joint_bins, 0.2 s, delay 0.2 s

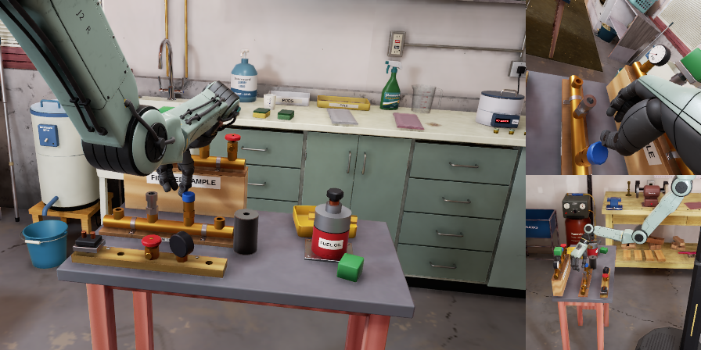R joints -5 27 69 34 -80 -66, 667 173 115, 0 1 -100, 35 94 1, 29, tips 23 35 147, 31 83 149, 8 83 149, -13 49 79. Torso joints 835. Base. Camera -210 -403 530, 87 35 -34, 39 -92 5

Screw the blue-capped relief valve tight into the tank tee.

135 131 125 130 125 122 79 128 126 129 128 128 128 128 128 128 128 128 128 128 128 128 128
